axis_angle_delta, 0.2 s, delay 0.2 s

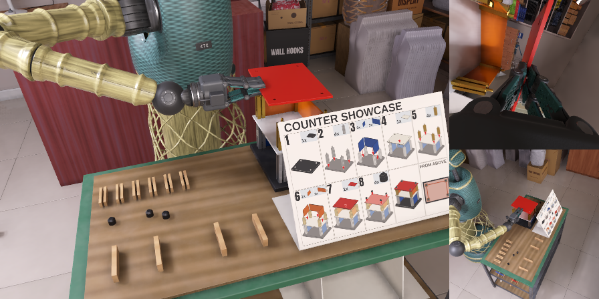R 656 -19 1069, 23 97 0, 1 0 100, 6. Camera 1474 -426 1491, -78 29 -56, 39 92 -8

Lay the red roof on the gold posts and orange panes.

position: -0.7 2.0 -4.4; rotation: 0.13 -0.11 0.99 4.6; gripper: 0.0
